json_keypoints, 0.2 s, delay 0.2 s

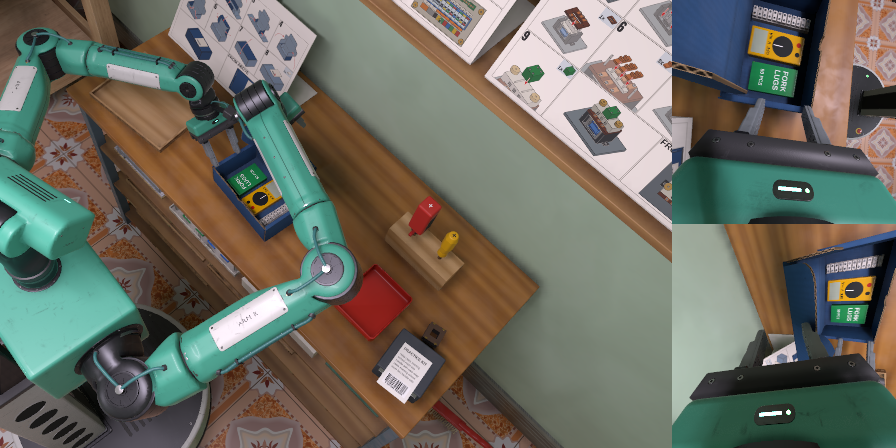R 646 24 254, 47 -1 -88, -88 1 -47, 52. L 552 150 82, 0 -51 -86, -100 0 0, 55. Base. Camera 79 -548 1446, 37 25 -89, 75 -65 13
{"right": {"points": [589.0, 25.0, 360.0, 677.4, 24.0, 271.2, 613.9, 24.7, 237.3]}, "left": {"points": [552.0, 211.5, 185.2, 514.5, 150.3, 82.0, 589.6, 150.3, 82.0]}, "base": [0.0, 0.0, 0.000]}

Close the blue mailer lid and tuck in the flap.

{"right": {"points": [544.6, 25.1, 332.4, 628.5, 24.6, 239.3, 563.3, 25.3, 208.5]}, "left": {"points": [550.4, 209.6, 175.8, 514.5, 149.9, 71.2, 589.6, 149.9, 72.3]}}
